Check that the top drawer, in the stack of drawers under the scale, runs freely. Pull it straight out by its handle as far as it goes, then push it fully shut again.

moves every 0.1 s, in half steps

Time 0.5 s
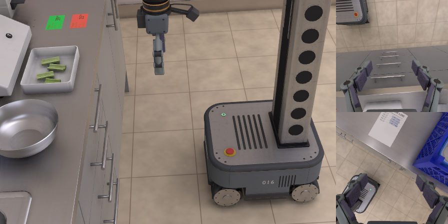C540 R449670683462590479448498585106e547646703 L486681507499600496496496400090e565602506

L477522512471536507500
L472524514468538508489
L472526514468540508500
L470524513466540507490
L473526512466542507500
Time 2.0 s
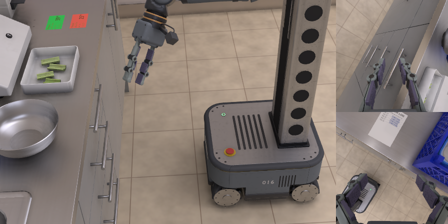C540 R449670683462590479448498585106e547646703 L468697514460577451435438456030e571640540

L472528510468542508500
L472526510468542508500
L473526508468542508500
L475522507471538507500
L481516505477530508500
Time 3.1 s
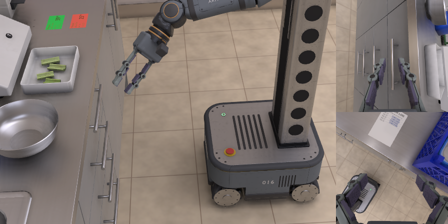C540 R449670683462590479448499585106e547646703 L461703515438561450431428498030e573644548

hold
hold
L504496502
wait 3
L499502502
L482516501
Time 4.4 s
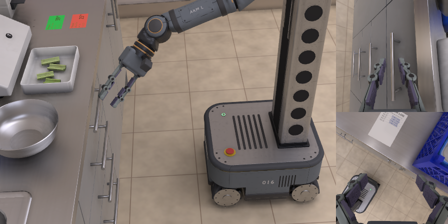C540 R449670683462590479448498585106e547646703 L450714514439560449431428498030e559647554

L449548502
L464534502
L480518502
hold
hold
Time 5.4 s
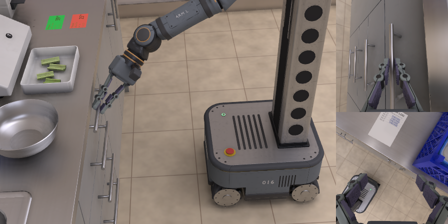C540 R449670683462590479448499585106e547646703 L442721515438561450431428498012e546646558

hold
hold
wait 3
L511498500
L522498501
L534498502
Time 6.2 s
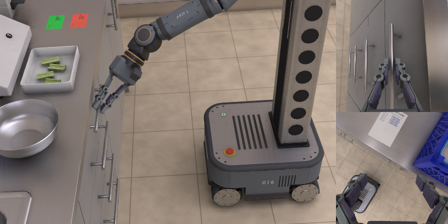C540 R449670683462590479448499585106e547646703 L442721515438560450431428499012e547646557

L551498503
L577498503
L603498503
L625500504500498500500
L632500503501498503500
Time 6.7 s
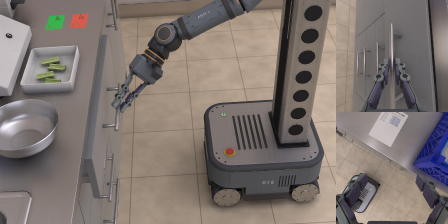C540 R449670683462590479448499585106e547646703 L456721515438560450431427498012e562647555

R501498503 L635500504500498504500
L640500504
L644500504498500504500
L646500504500500504500
L648500505
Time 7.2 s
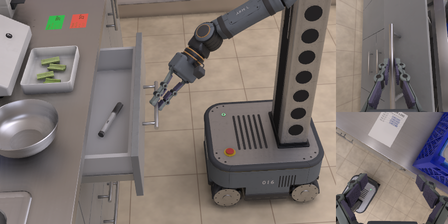C540 R449670683463590479448499585106e547646703 L486721516435557450435424498012e587642551

L648500505501500503500
L646500504499500502500
L646500504498500504500
L646500504
L648500505500498504500
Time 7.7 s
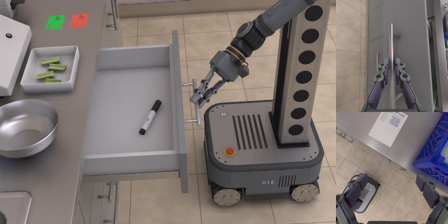C540 R449670683462590479448499585106e547646702 L513721516433555450438422499012e605631549

L648500505
L650500506501498503500
R505498504 L650500506499498502500
L648500505499498502500
L637500505499498502500
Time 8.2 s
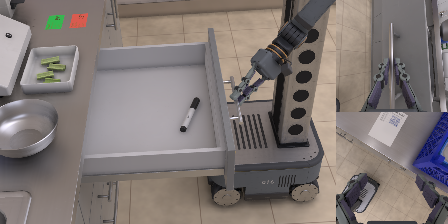C540 R449670683462590479448498585106e547646703 L542721517431552450440420498012e617620550

L622500505499498502500
L600500506
L579500504
L559500504500500500500
L546500505
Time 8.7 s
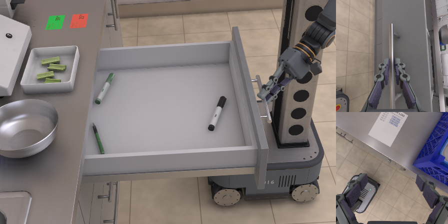C540 R449670683462590479448498585106e547646703 L559721517430551450442419499012e622615552

L533500504
L527500503
L521500502
L521500502
hold
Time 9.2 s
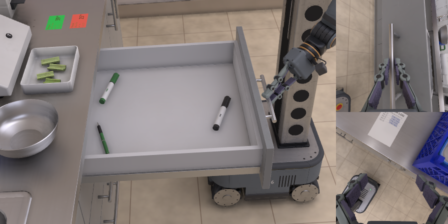C540 R449670683463590479448499585106e547646703 L561721517430551450442419499012e623614553

hold
hold
L506500502
L488500503
L456500501
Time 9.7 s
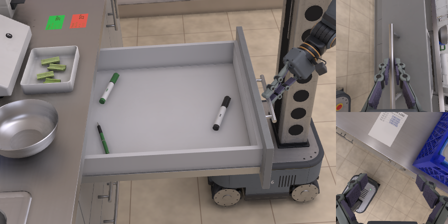C540 R449670683462590479448499585106e547646703 L561721518430551450442419499012e623614553

L421500501500498496500
L381500498
L355500498502502496500
L342500497502502496500
L340500496502502496500
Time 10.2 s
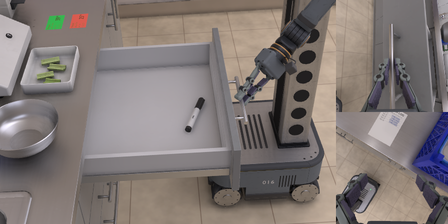C540 R449670684462590478448499585106e547646703 L539721517433553448439421498012e618620550

L347500497502504494500
L348500498
L351500497504504495500
L347500497503502497500
L347500497502502496500
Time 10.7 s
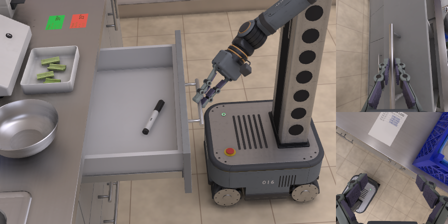C540 R450670684462590478448499585106e547646703 L510721516435556449436423498012e606631549

L347500497502502496500
L349500496502502494500
L351500497
L352500495502502494500
L352500495
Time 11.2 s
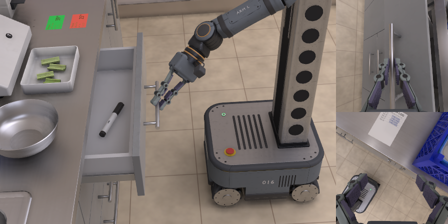C540 R450670684462590478448499585106e547646702 L483721516436558449433426498012e586642551

L352500495502500496500
L354500496500500496500
L367500495500500496500
L384498496502500496500
L408498497502500496500
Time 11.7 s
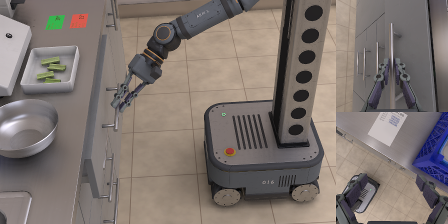C540 R449670684462590478448499585106e547646703 L453721515438560449431428498012e560647556

L427498497
L447498497
L460498498
L468498497
L475498498
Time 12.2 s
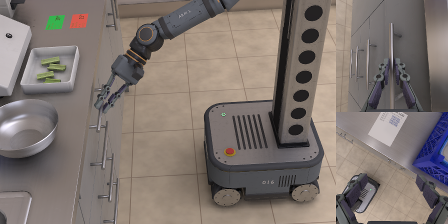C540 R449670683462590479448499585106e547646703 L443721515439561450430428498012e548646557

L484498497
L494498498
L494498498
hold
hold
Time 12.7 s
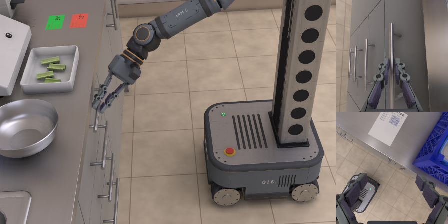C540 R450670683462590479448499585106e547646703 L442721515439561449430428498012e545645558

hold
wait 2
L497498497500500500518
L499498497
hold
L505498498
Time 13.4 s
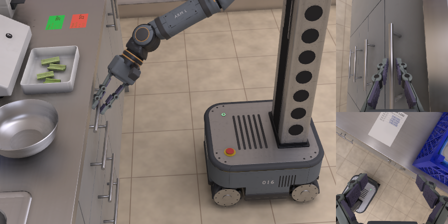C540 R449670683462590479448499585106e547646703 L441721515439561449430429498023e545645558

L515490500
L526478500
L541460500
L556444500499500502510
L574428501
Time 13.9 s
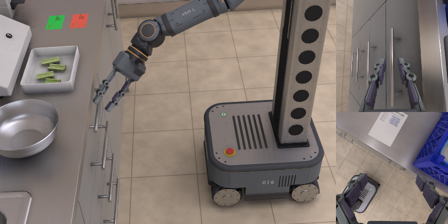C540 R449670683462590479448499585106e547646703 L446717515439561449430428498030e554647556

L586418502499500502530
L587416505
L583420505500500500530
L567434505
L550450504
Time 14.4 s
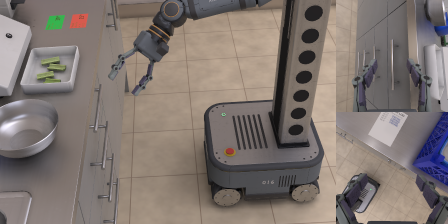C540 R449670683462590479448499585106e547646703 L462701515439561449430428498070e575643547

L530470502500500500500
hold
hold
hold
hold
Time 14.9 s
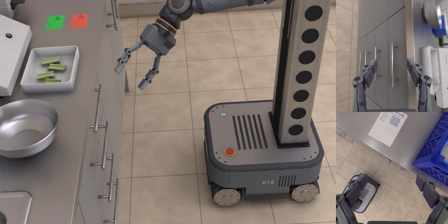C540 R449670683462590479448499585106e547646703 L466698515439561450430428498070e579641544

hold
hold
hold
hold
hold
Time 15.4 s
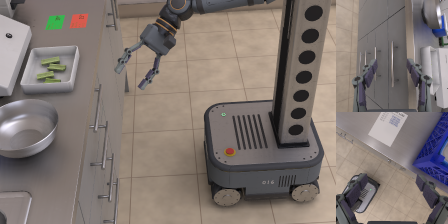C540 R449670683462590479448499585106e547646703 L466698515439561449430428498070e579641544

R502498501
done
